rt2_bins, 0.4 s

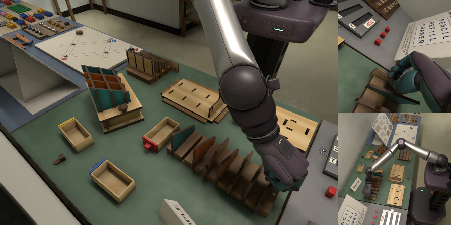R 601 279 842, 0 1 -100, 0 100 1, 1, tips 15 39 124, 24 55 125, 6 55 125, -10 40 58, -22 41 53. Base. Camera 924 260 1277, -55 -47 -69, -64 77 -2

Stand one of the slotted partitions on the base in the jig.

0 128 128 159 128 128 128 255 128 128 128 128 128 128 128 128 128 128 128 128 128 129 127 128 128 128
